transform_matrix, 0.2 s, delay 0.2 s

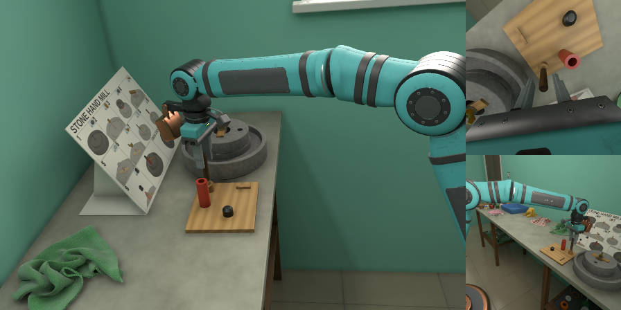R 833 -153 111, 0 0 -100, 3 100 0, 36. Camera 305 755 736, 38 -77 -51, -92 -38 -10
matrix: -1.000 0.030 0.004 0.833 0.030 1.000 0.002 -0.153 -0.004 0.002 -1.000 0.111; gripper: 0.036

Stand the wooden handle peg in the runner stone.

matrix: -1.000 0.030 0.004 0.833 0.030 1.000 0.002 -0.153 -0.004 0.002 -1.000 0.115; gripper: 0.000
